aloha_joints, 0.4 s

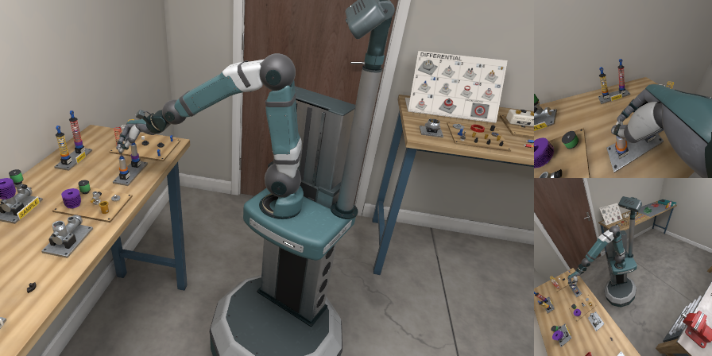R joints 67 1 124 2 57, 302 -485 118, 64 -22 -74, -33 -95 0, 1, tips 15 36 124, 16 60 125, 7 44 68. Torso joints 477. Base. Camera 968 583 790, -68 -49 -54, -61 79 6
[1.174, 0.012, 2.156, 0.034, 0.988, 0.01, 0.015, 0.036, 0.124, 0.016, 0.060, 0.125, 0.007, 0.044, 0.068, 0.477, 0.000, 0.000, 0.000]

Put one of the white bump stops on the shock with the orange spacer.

[1.174, 0.044, 2.183, -0.026, 0.988, 0.00, 0.015, 0.040, 0.123, 0.017, 0.056, 0.124, 0.007, 0.044, 0.069, 0.477, 0.000, 0.000, 0.000]
